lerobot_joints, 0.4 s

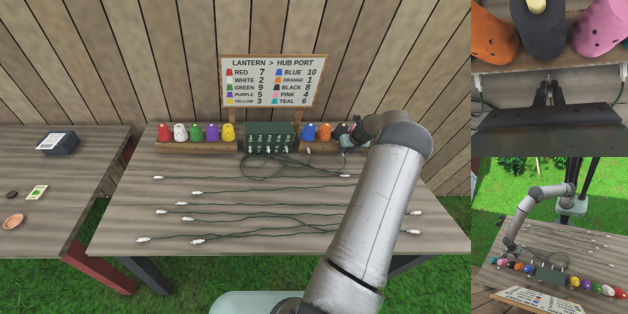R joints 34 57 5 66 9 41 -38, 684 -339 48, 34 0 -94, 1 -100 0, 11. Torso joints 491. Base. Head 0 46. Camera 13 150 704, 70 0 -72, 0 -100 0
{"j1.pos": 33.7, "j2.pos": 56.6, "j3.pos": 5.2, "j4.pos": 66.0, "j5.pos": 9.3, "j6.pos": 40.8, "j7.pos": -38.1, "grip.pos": 10, "t1.pos": 490.8, "forward.pos": 0.0, "left.pos": 0.0, "turn_left.pos": 0.0, "pan.pos": 0.0, "tilt.pos": 45.8}

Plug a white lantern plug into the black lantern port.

{"j1.pos": 31.5, "j2.pos": 59.5, "j3.pos": 3.4, "j4.pos": 59.5, "j5.pos": 8.2, "j6.pos": 46.2, "j7.pos": -35.2, "grip.pos": 0, "t1.pos": 490.8, "forward.pos": 0.0, "left.pos": 0.1, "turn_left.pos": 0.0, "pan.pos": 0.0, "tilt.pos": 45.8}
